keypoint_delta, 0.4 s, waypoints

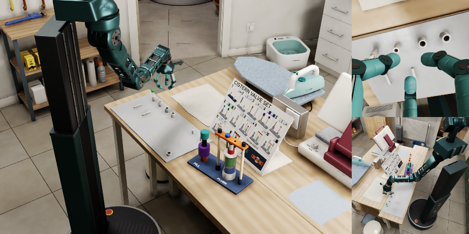R -70 1274 2084, 0 100 -1, -15 -1 -99, 35, tips 0 -25 152, 22 13 152, -22 13 152. Base. Camera 1431, -1 58 81, 100 1 0

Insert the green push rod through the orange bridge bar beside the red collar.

R426543577496499498504500506t500500500i500500500m501499500 B500500500
